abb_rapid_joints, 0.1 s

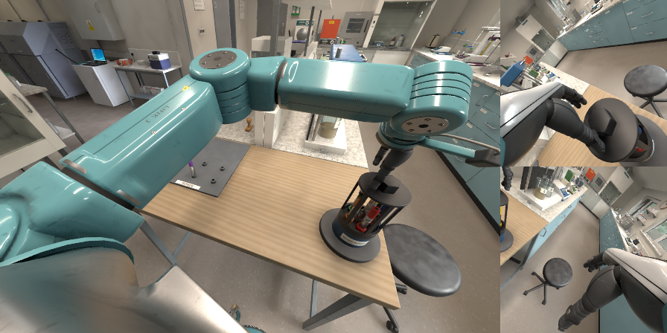R joints 22 105 5 115 96 -70 28, 415 -419 316, 0 0 -100, 100 0 0, 96, tips 15 -12 123, 21 106 124, 4 106 125. L joints 110 7 -92 87 68 -82 79, 528 -41 240, 0 0 -100, -100 6 0, 78, tips 15 0 126, 24 -92 127, 6 -95 125. Torso joints 352. Base. Head 34 42. Camera 123 47 516, 62 42 -67, 56 -83 0
T_ROB_R: MoveAbsJ [21.7,104.8,5.5,115.5,96.2,-70.0,27.7], vmax, fine, tool0;
T_ROB_R: g_MoveTo 96.0;
T_ROB_R: Set_thumb [15.0,-12.0,123.1];
T_ROB_R: Set_index [21.2,105.6,124.3];
T_ROB_R: Set_middle [4.0,106.3,125.3];
T_ROB_L: MoveAbsJ [109.8,7.1,-92.3,86.8,68.2,-81.7,78.5], vmax, fine, tool0;
T_ROB_L: g_MoveTo 78.2;
T_ROB_L: Set_thumb [15.0,-0.2,125.9];
T_ROB_L: Set_index [23.7,-92.0,126.8];
T_ROB_L: Set_middle [6.4,-94.8,125.4];
Set_torso [352.5];
Set_base [0.0,0.0,0.0];
Set_head [33.9,41.7];

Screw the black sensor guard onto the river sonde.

T_ROB_R: MoveAbsJ [21.3,105.1,5.8,115.4,96.4,-69.9,27.7], vmax, fine, tool0;
T_ROB_L: MoveAbsJ [110.9,4.9,-92.4,87.8,69.0,-82.9,81.2], vmax, fine, tool0;
T_ROB_L: g_MoveTo 78.0;
T_ROB_L: Set_thumb [15.0,8.8,124.9];
T_ROB_L: Set_index [23.7,-87.0,125.8];
T_ROB_L: Set_middle [6.4,-82.8,125.4];
Set_torso [351.5];
